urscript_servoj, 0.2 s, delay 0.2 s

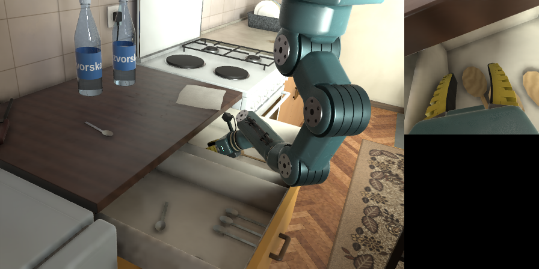R joints 113 -62 68 82 43 -50 124, -70 -351 737, 23 -78 -58, -96 -28 0, 67. Torso joints 225. Base. Camera 646 423 1359, -59 -65 -47, -77 63 9
servoj([1.9790, -1.0753, 1.1929, 1.4246, 0.7452, -0.8731, 2.1575])
rq_move(70)
set_torso([0.225])
set_base([0.000, 0.000, 0.0000])

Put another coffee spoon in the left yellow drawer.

servoj([2.2669, -1.0976, 1.3264, 1.5887, 0.8962, -1.4117, 1.9870])
rq_move(83)
set_base([0.000, 0.000, 0.0002])
